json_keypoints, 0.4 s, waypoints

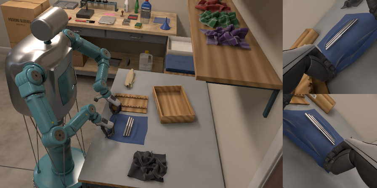R 393 -99 819, 1 0 -100, 100 7 1, 0, tips 16 39 124, 22 53 125, 4 53 124. L 395 106 820, 1 0 -100, -100 6 -1, 0, tips 13 -34 125, 17 -48 124, 4 -50 125. Base. Camera 673 -1177 1960, -7 80 -59, 99 13 6
{"right": {"points": [391.7, -99.2, 938.6, 383.3, -99.4, 818.5, 403.2, -97.9, 818.7], "thumb": [16.4, 38.6, 123.7], "index": [21.7, 53.5, 125.0], "middle": [4.4, 53.3, 124.4]}, "left": {"points": [393.6, 105.8, 939.6, 385.3, 106.4, 819.5, 405.4, 105.1, 819.8], "thumb": [13.2, -33.8, 124.8], "index": [17.3, -48.2, 124.5], "middle": [3.8, -49.6, 124.6]}, "base": [0.0, 0.0, 0.000]}

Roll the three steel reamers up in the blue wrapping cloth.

{"right": {"points": [391.8, -99.2, 938.7, 366.3, -100.7, 818.4, 420.4, -96.7, 819.1], "thumb": [15.3, 18.6, 124.6], "index": [21.5, 74.7, 126.1], "middle": [4.4, 72.8, 125.4]}, "left": {"points": [393.5, 105.8, 938.8, 369.2, 107.4, 818.5, 421.3, 104.1, 819.2], "thumb": [15.6, -19.0, 124.8], "index": [20.2, -73.5, 126.7], "middle": [4.2, -72.1, 125.7]}, "base": [0.0, 0.2, 0.000]}
